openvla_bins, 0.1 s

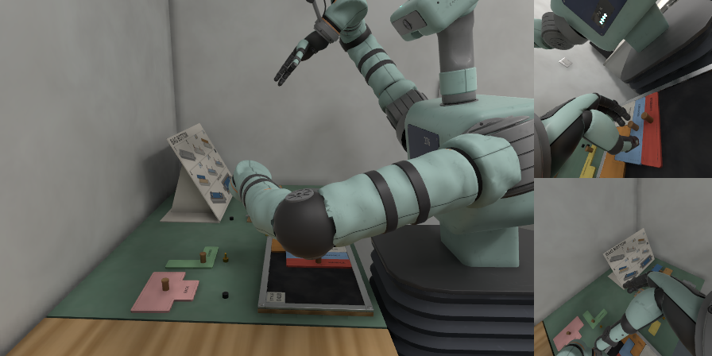R 45 -248 878, -54 79 -27, -33 10 94, 81, tips 13 -10 103, 18 89 104, 3 90 105. L 79 140 876, 16 92 36, -82 33 -47, 27, tips 13 -20 104, 21 -59 106, 5 -59 106. Base. Camera 433, 0 -97 -25

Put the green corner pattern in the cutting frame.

128 128 128 128 128 128 255 128 128 128 128 128 128 128 128 128 123 128 128 128 114 124 87 128 128 128 128 128 128 128 128 128 128 128 128
